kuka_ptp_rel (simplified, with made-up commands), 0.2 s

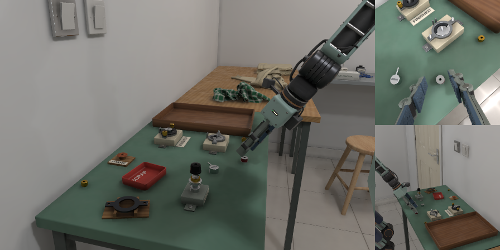R joints 100 42 58 144 -146 20 -78, 373 -244 53, 54 -14 -83, -27 -96 -2, 48. Torso joints 334. Camera 208 522 388, 40 -85 -34, -90 -43 1

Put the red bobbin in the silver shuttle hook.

PTP_REL {A1 -1.14, A2 1.88, A3 -1.09, A4 -0.80, A5 -0.64, A6 1.18, A7 -0.35}
GRIP(30.9)
